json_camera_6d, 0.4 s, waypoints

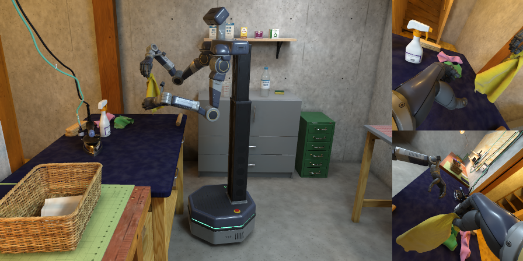R -340 -388 2166, -4 100 6, -17 6 -98, 0, tips 15 38 125, 22 51 126, 4 50 126, -12 47 121, -27 48 110. L -285 -177 2010, 2 12 99, 100 1 -3, 59, tips 15 -10 124, 21 -84 125, 4 -84 125, -13 -85 121, -27 -87 109. Base. Camera 1511, 0 -95 -32
{"right": {"position": [-0.340, -0.388, 2.166], "rotation": [0.985, 0.052, -0.165, -0.168, 0.056, -0.984], "gripper": 0.000, "thumb": [0.015, 0.038, 0.125], "index": [0.022, 0.051, 0.126], "middle": [0.004, 0.050, 0.126], "ring": [-0.012, 0.047, 0.121], "little": [-0.027, 0.048, 0.110]}, "left": {"position": [-0.285, -0.177, 2.010], "rotation": [0.013, -0.993, 0.116, 1.000, 0.010, -0.026], "gripper": 0.059, "thumb": [0.015, -0.010, 0.124], "index": [0.021, -0.084, 0.125], "middle": [0.004, -0.084, 0.125], "ring": [-0.013, -0.085, 0.121], "little": [-0.027, -0.087, 0.109]}, "base": [0.000, 0.000, 0.000]}

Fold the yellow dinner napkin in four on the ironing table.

{"right": {"position": [-0.337, -0.390, 2.165], "rotation": [0.999, 0.007, -0.034, -0.035, 0.061, -0.998], "gripper": 0.000, "thumb": [0.017, 0.055, 0.118], "index": [0.021, 0.042, 0.122], "middle": [0.005, 0.045, 0.123], "ring": [-0.012, 0.047, 0.121], "little": [-0.027, 0.048, 0.110]}, "left": {"position": [-0.285, -0.177, 2.010], "rotation": [0.013, -0.993, 0.116, 1.000, 0.010, -0.026], "gripper": 0.059, "thumb": [0.015, -0.009, 0.124], "index": [0.021, -0.084, 0.125], "middle": [0.004, -0.084, 0.125], "ring": [-0.013, -0.085, 0.121], "little": [-0.027, -0.087, 0.109]}, "base": [0.000, 0.000, 0.000]}
